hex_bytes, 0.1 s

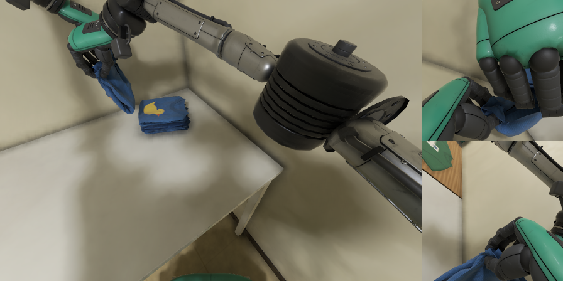R -291 187 411, -34 89 31, -94 -30 -16, 3, tips 14 39 124, 21 58 126, 4 57 126, -13 52 122, -28 54 109. L -312 187 511, -14 97 18, -92 -6 -39, 0, tips 16 -45 121, 21 -60 125, 5 -60 124, -12 -56 122, -28 -58 109. Base. Head 0 34. Camera 408, 0 74 68, 100 0 0

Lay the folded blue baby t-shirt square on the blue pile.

800800800800800800FFF800800800800800800800800800800800800800800800800800800800800800FFF800800800800800800800800800800800800800800800800800800800800
